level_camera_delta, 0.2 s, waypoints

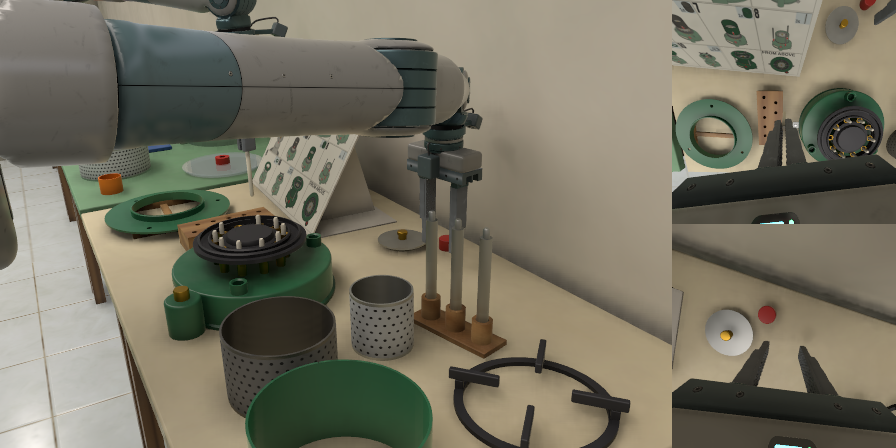R 165 429 989, 0 100 -1, 59 0 -81, 54. L -179 273 1118, 0 100 1, 60 0 -80, 7. Base. Camera 1274, -2 37 93, 100 5 0

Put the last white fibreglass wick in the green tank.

R500500500500500500500 L500484432499500500493 B500500500
